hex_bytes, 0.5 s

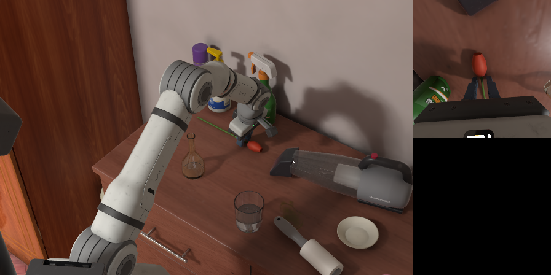R 56 1386 1453, -11 96 24, -69 10 -71, 21. Camera 2227, -3 69 73, 100 4 0

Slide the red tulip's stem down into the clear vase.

80480484C800800800F0A
